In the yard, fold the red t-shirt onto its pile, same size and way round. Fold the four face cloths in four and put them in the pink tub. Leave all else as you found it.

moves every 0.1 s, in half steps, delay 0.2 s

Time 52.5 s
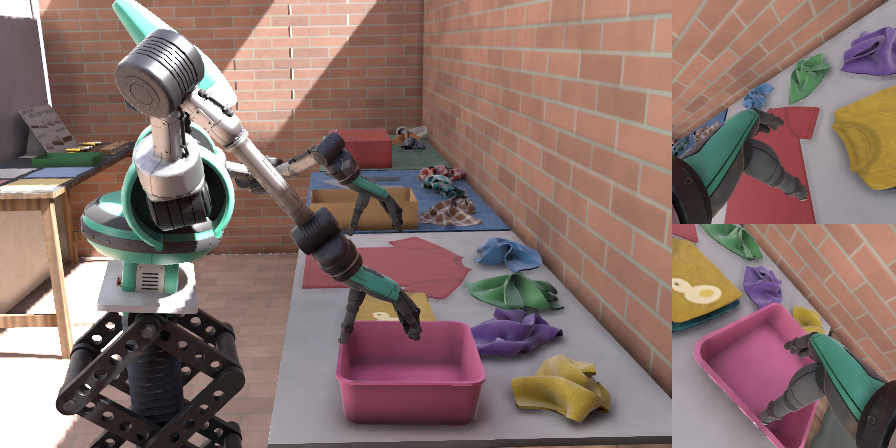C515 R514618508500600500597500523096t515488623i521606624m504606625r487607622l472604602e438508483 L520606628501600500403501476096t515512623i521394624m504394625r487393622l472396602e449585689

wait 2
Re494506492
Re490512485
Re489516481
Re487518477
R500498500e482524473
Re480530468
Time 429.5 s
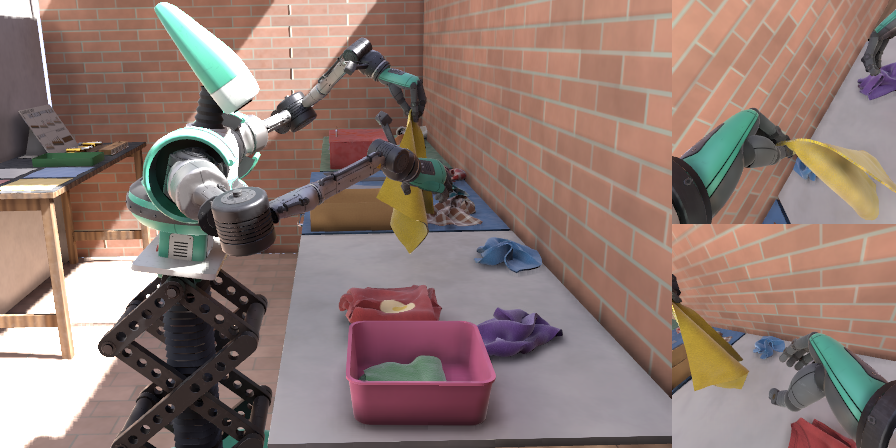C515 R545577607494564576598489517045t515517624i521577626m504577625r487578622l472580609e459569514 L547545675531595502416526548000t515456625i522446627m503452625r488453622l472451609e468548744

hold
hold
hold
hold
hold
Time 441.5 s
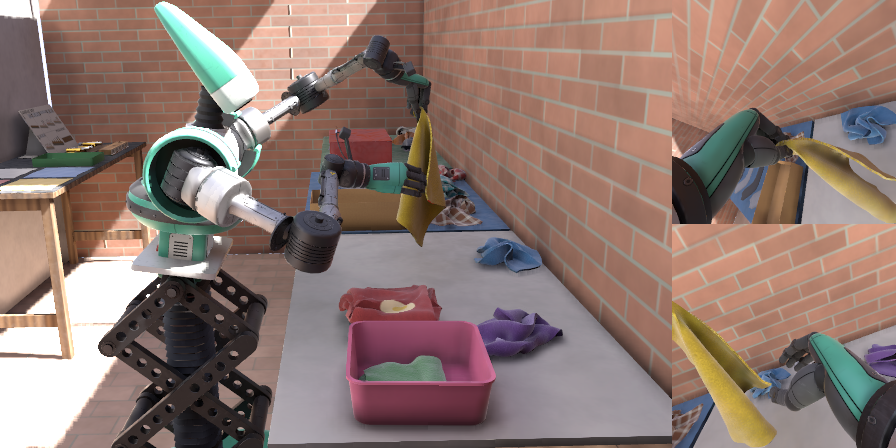C515 R543584652554545571584475452040t515519624i521574625m504575625r487575622l472577609e486590549 L552545687513595528418526449000t515455625i522446627m503452625r488453622l472451609e478533726

hold
hold
hold
hold
hold
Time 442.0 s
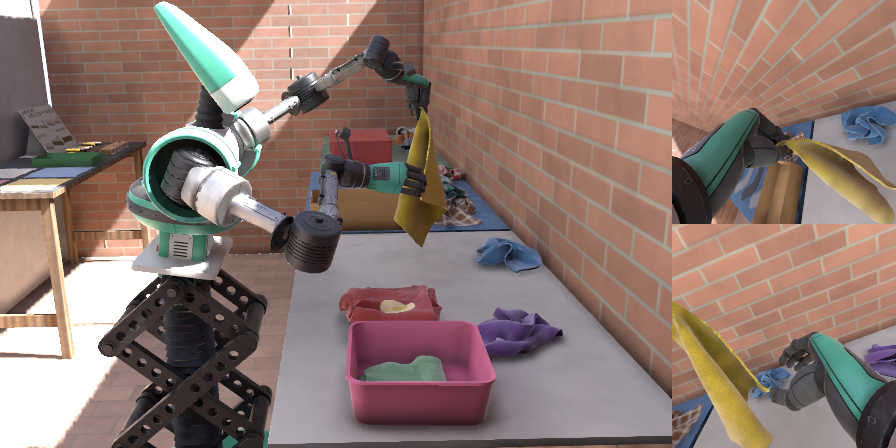C515 R543584652554545571584475452040t515519624i521574625m504575625r487575622l472577609e486590549 L552545687513595528418526449000t515455625i522446627m503452625r488453622l472451609e478533726

hold
hold
hold
hold
hold
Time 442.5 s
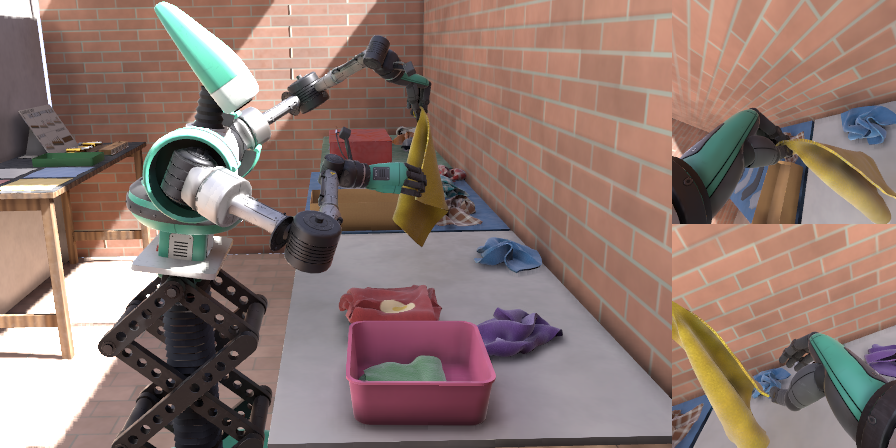C515 R543584652554545571584475452040t515519624i521574625m504575625r487575622l472577609e486590549 L552545687513595528418526449000t515455625i522446627m503452625r488453622l472451609e478533726

hold
hold
hold
hold
hold
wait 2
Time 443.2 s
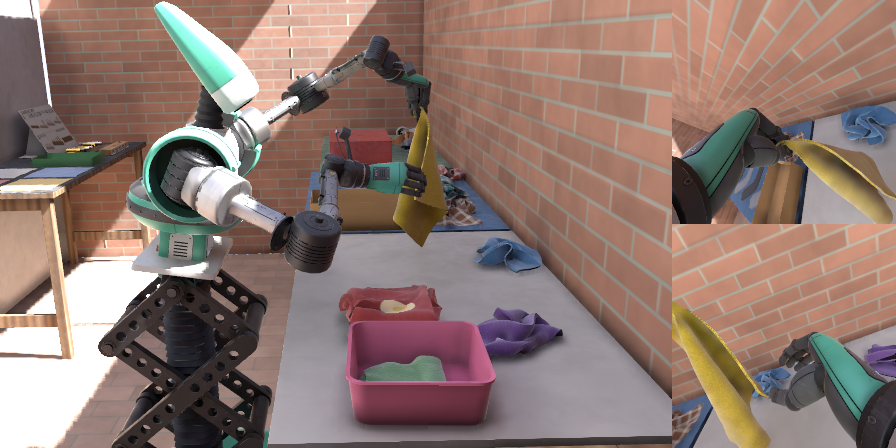C515 R543584652554545571584475452040t515519624i521574625m504575625r487575622l472577609e486590549 L552545687513595528418526449000t515455625i522446627m503452625r488453622l472451609e478533726

hold
hold
hold
hold
hold
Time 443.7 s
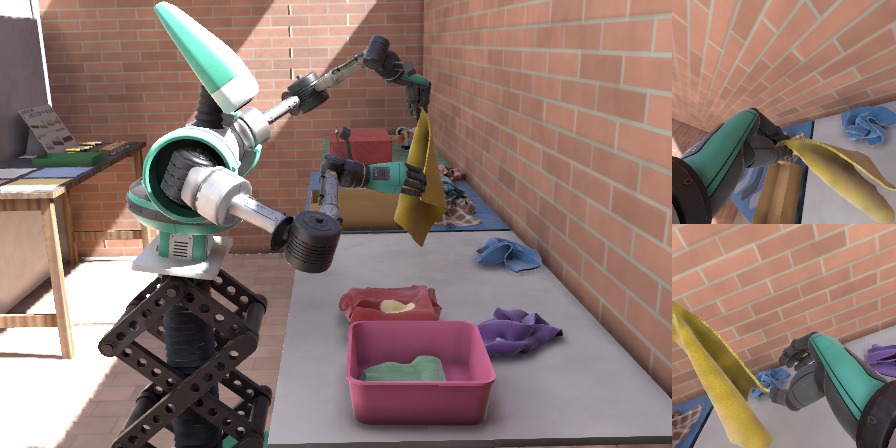C515 R543584652554545571584475452040t515519624i521574625m504575625r487575622l472577609e486590549 L552545687513595528418526449000t515455625i522446627m503452625r488453622l472451609e478533726

hold
hold
hold
hold
hold
